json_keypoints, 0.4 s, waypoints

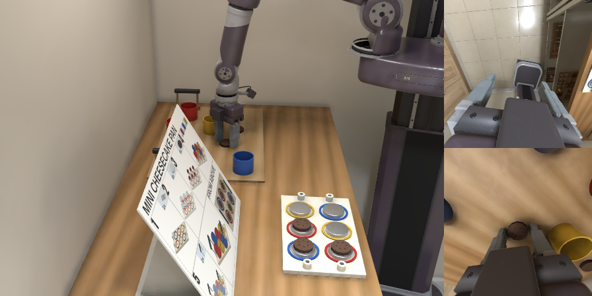R 130 -573 883, 0 1 -100, -45 -89 0, 53. L 442 212 1093, 0 0 -100, 0 -100 0, 94. Base. Camera 1437 -150 1594, -84 -28 -47, -32 95 0
{"right": {"points": [130.6, -573.9, 1002.9, 146.6, -540.8, 883.0, 113.8, -605.7, 882.8]}, "left": {"points": [441.7, 211.3, 1213.4, 441.5, 154.5, 1093.3, 441.5, 268.5, 1093.4]}, "base": [0.0, 0.0, 0.000]}

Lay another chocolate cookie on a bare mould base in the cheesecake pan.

{"right": {"points": [130.4, -573.0, 1002.7, 145.8, -541.2, 882.9, 114.3, -603.4, 882.6]}, "left": {"points": [441.6, 211.5, 1213.3, 441.5, 154.6, 1093.3, 441.5, 268.6, 1093.4]}, "base": [-0.1, 0.1, 0.000]}
